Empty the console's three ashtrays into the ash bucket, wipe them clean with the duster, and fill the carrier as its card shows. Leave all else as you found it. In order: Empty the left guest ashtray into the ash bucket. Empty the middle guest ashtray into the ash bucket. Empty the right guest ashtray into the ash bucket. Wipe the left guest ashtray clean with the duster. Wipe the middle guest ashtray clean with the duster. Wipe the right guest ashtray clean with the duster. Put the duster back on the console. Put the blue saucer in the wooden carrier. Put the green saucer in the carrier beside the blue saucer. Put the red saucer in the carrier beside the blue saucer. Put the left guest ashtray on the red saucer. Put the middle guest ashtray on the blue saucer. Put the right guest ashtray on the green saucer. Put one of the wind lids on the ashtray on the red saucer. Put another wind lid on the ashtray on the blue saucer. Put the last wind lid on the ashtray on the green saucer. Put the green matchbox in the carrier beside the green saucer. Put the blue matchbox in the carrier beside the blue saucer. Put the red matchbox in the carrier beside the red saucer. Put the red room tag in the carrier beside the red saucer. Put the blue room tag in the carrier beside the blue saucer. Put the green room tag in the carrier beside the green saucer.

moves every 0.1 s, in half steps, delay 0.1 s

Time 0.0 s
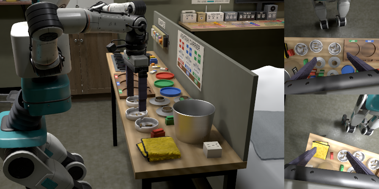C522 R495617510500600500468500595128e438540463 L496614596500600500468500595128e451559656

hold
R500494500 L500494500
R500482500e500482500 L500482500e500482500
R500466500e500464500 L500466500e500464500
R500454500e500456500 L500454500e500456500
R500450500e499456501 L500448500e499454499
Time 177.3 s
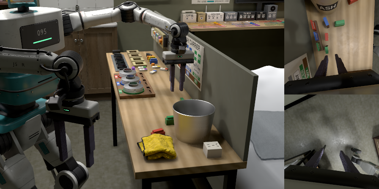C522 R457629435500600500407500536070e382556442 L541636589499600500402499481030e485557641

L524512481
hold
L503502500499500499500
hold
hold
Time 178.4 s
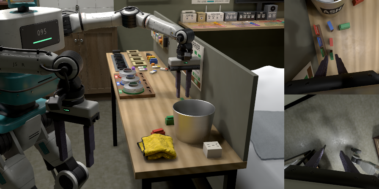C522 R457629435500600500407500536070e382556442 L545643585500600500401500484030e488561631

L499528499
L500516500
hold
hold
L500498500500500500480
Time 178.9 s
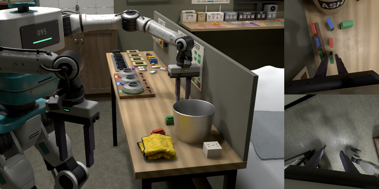C522 R457629435500600500407500536070e382556442 L545649585500600500401500483030e488565630

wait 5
L500500500500500500496
hold
hold
L499490501500500500507
L497476506
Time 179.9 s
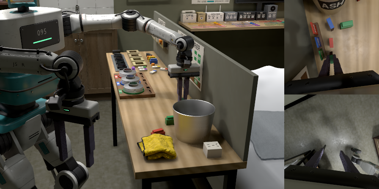C522 R457629435500600500407500536070e382556442 L545649585500600500401500483013e488565630

L488460522
L475456541
L460470563e479470581
L449488581
L445498588
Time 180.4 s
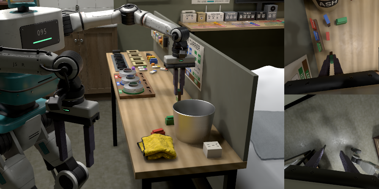C522 R457629435500600500407500536070e382556442 L540640594501600500401501483013e485558643

L445498588
L446498586
L445498588
L445498588
L446498586
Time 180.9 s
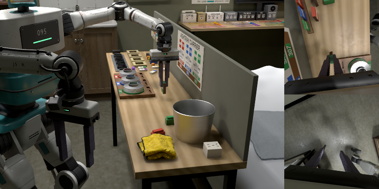C522 R457629435500600500407500536070e382556442 L525640618501600499401501483013e471559670

L448498585
L448498582
L457500569
L469504549
L484510528
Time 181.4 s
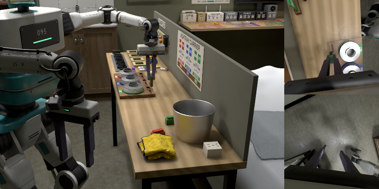C522 R457628435500600500407500536070e382556442 L511639640501600499401501483013e452567688

L494516511
L500516503
L501512499
L501506499
hold
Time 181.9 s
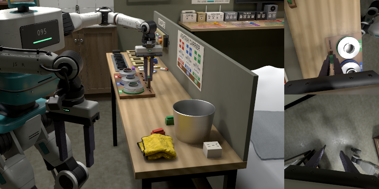C522 R457629435500600500407500536070e382556442 L509643644500600500401500483013e449568690

hold
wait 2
L499502499
L499506499
L500508500
L500508500
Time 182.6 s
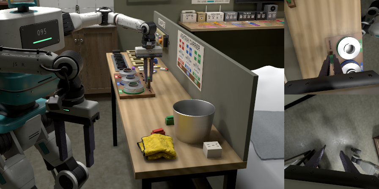C522 R457629435500600500407500536070e382556442 L508644644500600500401500483013e449568690

L500512500
L500514500
hold
L500502500
hold
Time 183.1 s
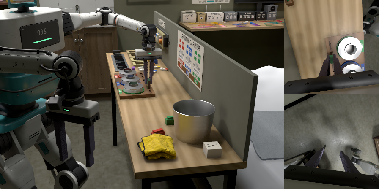C522 R457629435500600500407500536070e382556442 L508646644500600500401500483013e450568690

hold
L500502500500502500510
hold
L500502500500500500500
hold
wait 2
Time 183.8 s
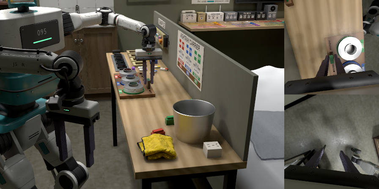C522 R457629435500600500407500536070e382556442 L508646644500600500401500484023e450568690

L500492500
L500480500
L503464492500500500507
L508448479499498499500
L521454454497494500500
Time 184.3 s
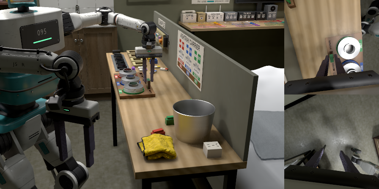C522 R457628435500600500407500536070e382556442 L509642643500600500401500484023e450568690

L532478425497492500500e554466459
L540496404496492498500
L542498400494490497500
L540502402493490498500
L542502400493490498500
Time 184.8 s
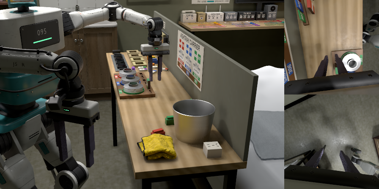C522 R457629435500600500407500536070e382556442 L517636623501600497403501477030e464560678

L542500400494490497500
L542500400494490497500
L542500400493490498500e545486419
L542500400493490498500
L543498402494490497500
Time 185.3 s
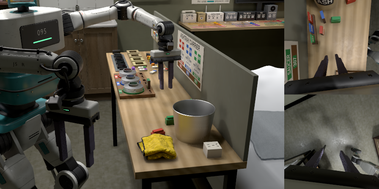C522 R457629435500600500407500536070e382556442 L529636595503600492406500467030e479556657

L542500403494490497500
L542500400493490495500
L542498400493490495500
L542498406494492497500
L538500414494492497500
